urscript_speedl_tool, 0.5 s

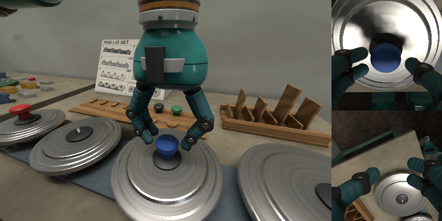R 470 -48 -46, 0 100 0, -64 0 -77, 33, tips 0 -17 145, 12 33 146, -12 33 146. L 3 134 152, 0 100 1, 93 0 -37, 45, tips 0 31 145, 12 -31 146, -12 -30 146. Base. Head 19 29. Camera 234, 0 49 87, 100 0 0

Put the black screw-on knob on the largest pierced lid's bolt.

speedl(in_tool([0.000, 0.000, 0.000, 0.00, 0.00, 0.00]), a=5) # right
rq_move(188) # right
set_thumb([0.000, 0.000, 0.000]) # right
set_index([0.000, 0.000, 0.000]) # right
set_middle([0.000, 0.000, 0.000]) # right
speedl(in_tool([0.103, -0.055, -0.014, 0.00, 0.00, -0.31]), a=5) # left
rq_move(163) # left
set_thumb([0.000, 0.000, 0.000]) # left
set_index([0.000, 0.000, 0.000]) # left
set_middle([0.000, 0.000, 0.000]) # left
set_base([0.000, 0.000, 0.000])
set_head([0.00, 0.00])
